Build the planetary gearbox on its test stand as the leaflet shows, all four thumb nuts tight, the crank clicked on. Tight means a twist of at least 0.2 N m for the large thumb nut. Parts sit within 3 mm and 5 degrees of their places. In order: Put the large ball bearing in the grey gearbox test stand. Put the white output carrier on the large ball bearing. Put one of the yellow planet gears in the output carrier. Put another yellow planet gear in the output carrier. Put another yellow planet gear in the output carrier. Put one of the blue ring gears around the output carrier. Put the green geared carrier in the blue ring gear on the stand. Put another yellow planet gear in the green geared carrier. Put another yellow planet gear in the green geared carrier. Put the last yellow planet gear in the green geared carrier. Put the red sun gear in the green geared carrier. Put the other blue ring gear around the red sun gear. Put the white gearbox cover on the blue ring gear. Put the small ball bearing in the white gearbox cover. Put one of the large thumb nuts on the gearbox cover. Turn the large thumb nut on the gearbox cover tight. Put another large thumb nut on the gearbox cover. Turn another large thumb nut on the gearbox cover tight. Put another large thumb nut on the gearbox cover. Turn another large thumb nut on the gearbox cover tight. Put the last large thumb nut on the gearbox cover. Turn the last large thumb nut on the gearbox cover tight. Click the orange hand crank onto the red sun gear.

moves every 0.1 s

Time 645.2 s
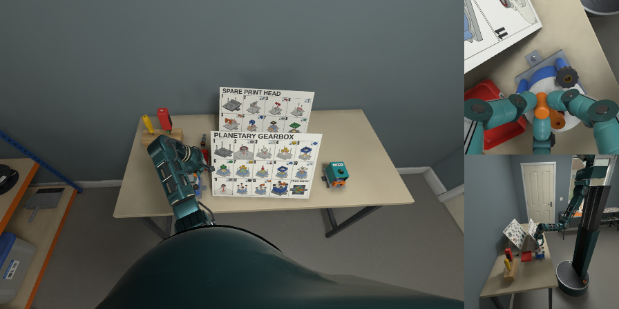C556 R464683351500600500414500448015t500485652i513508653m485508652e479635284

Rt500491500i508505500m493504500
hold
Rt500494500
hold
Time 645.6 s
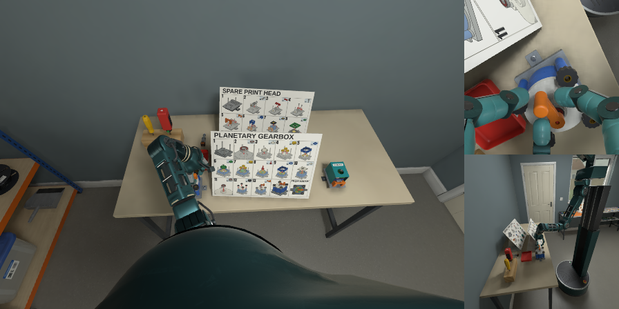C556 R464683351500600500414500448031t500476652i521512653m479512652e479635284

Rt500499500
hold
R500497500
R500491500
R500484500
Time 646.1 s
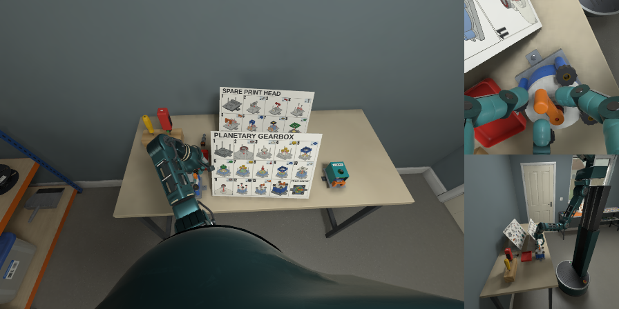C556 R464681351500600500414500448032t500476652i521512653m479512652e479635284

R500478500
R500474500
R500471500
R500476500
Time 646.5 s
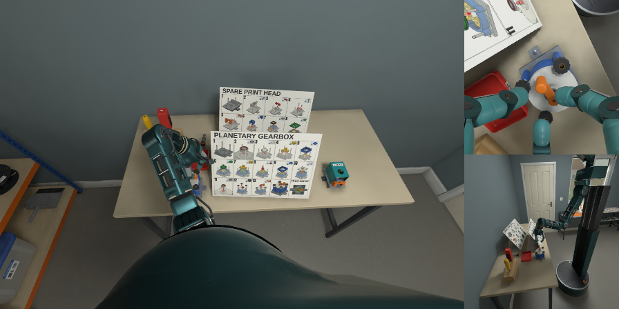C556 R464670351500600500414500448032t500476652i521512653m479512652e478633286

R500488500
hold
hold
R497497498500496500500t500497500i502501499m498501500
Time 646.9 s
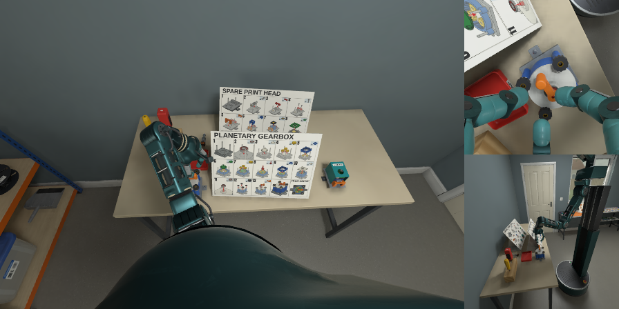C556 R464668351500600500414500448032t500476652i521512653m479512652e478633287

R493494495500493500500t500491500i507504499m493504500
R489490491500489500500t500486500i512507500m488507500
R487488488500486500500t500484500i515509500m485509500
R485487487500483500500t500483500i516509500m484509500
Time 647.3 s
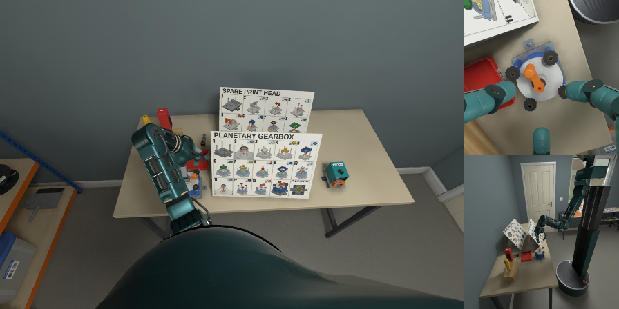C556 R460664348500600500423500436057t500462653i531518652m468518652e477634284

R484487486500482500500t500483500i517510500m484509500
R483487486500483500500t500482500i517510500m484509500
R482488486500483500500t500482500i517510500m483510500
R482489486500482500500t500482500i516509500m483510500
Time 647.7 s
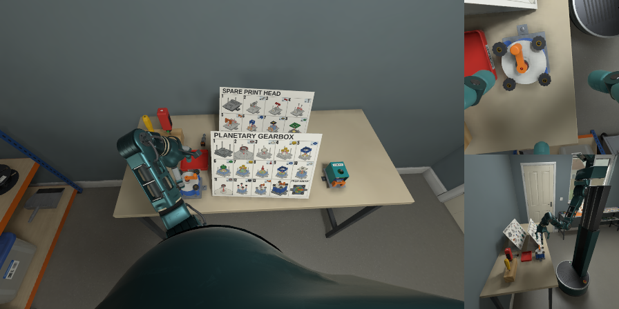C556 R452658341500600501444501417107t500438653i554531653m447531653e475635281

R482490485499482500500t500485500i516509500m484509500
R482490485499482500500t500482500i516509500m484509500
R482490485500483501500i512507500m488507500
R482490486500483501500t500491500
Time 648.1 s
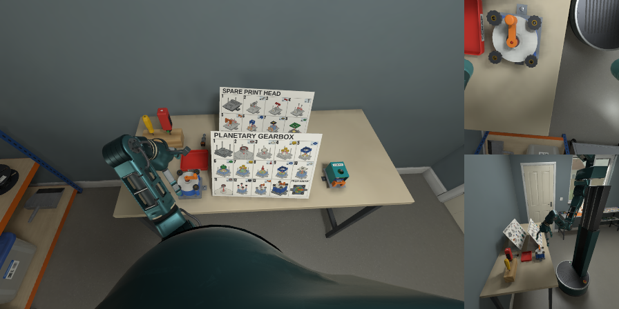C556 R444654335500600500468500405148t500418653i572542653m428542653e473636277

R483491486500484500500i502501500
R486492489500487500500
R489494491499490500500
R493496494499493500500
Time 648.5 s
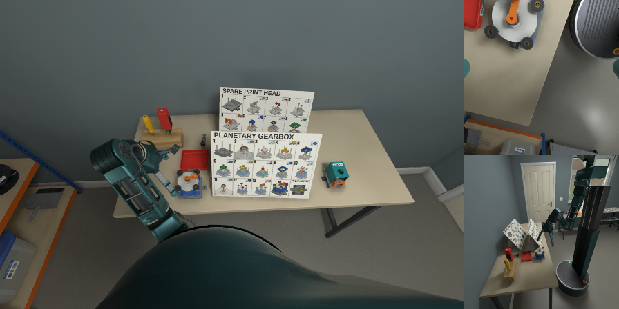C556 R439651330501600500485500401148t500415653i573542653m427542653e471636276

R495498496500495500500
hold
R500499500
hold
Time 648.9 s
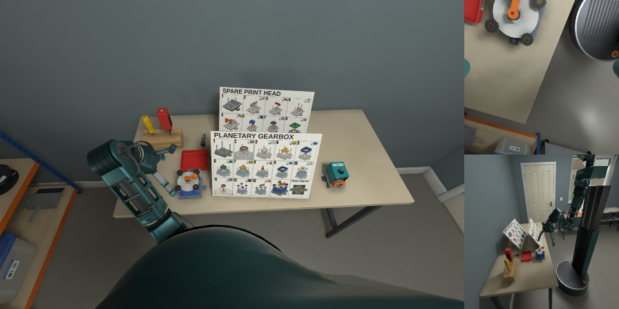C556 R438651330501600500488500401148t500415653i573542653m427542653e470636275

hold
hold
hold
hold
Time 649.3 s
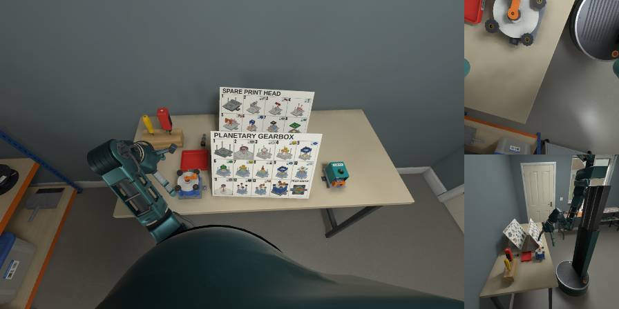C556 R438651330500600500488500401148t500415653i573542653m427542653e470636275

hold
hold
hold
hold
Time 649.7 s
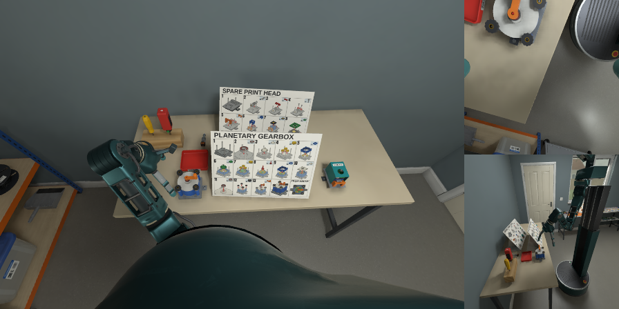C556 R438650330500600500488500401148t500415653i573542653m427542653e470636276

done
